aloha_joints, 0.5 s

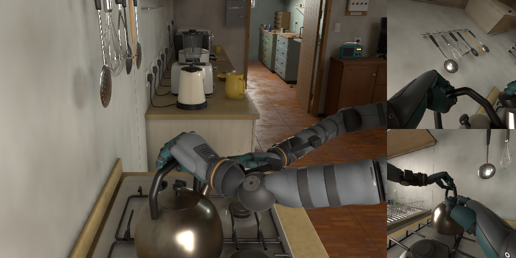R joints 71 -15 -93 70 -165 2 -86, 333 376 140, -28 77 -57, 53 62 58, 41, tips 51 86 77, 26 139 103, 4 145 109, -9 38 58, -20 38 55. L joints 61 117 -80 93 48 31 52, 405 542 249, 82 -1 -58, -58 0 -82, 0, tips 15 -38 123, 22 -51 126, 4 -45 122, -12 -45 121, -28 -49 109. Torso joints 762. Camera -89 971 561, 67 -66 -35, -70 -71 0
[1.066, 2.049, -1.405, 1.631, 0.829, 0.545, 0.901, 0.00, 0.015, -0.038, 0.123, 0.022, -0.051, 0.126, 0.004, -0.045, 0.122, -0.012, -0.045, 0.121, -0.028, -0.049, 0.109, 1.244, -0.257, -1.630, 1.217, -2.888, 0.033, -1.504, 0.43, 0.051, 0.086, 0.077, 0.026, 0.139, 0.103, 0.004, 0.145, 0.109, -0.009, 0.038, 0.058, -0.020, 0.038, 0.055, 0.762]

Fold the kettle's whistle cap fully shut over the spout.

[1.065, 2.051, -1.405, 1.632, 0.829, 0.545, 0.901, 0.00, 0.021, -0.072, 0.106, 0.018, -0.028, 0.115, 0.004, -0.043, 0.120, -0.012, -0.044, 0.121, -0.027, -0.048, 0.109, 1.199, -0.274, -1.635, 1.166, -2.884, 0.001, -1.550, 0.43, 0.051, 0.087, 0.077, 0.026, 0.139, 0.102, 0.004, 0.146, 0.110, -0.010, 0.037, 0.059, -0.020, 0.039, 0.055, 0.762]
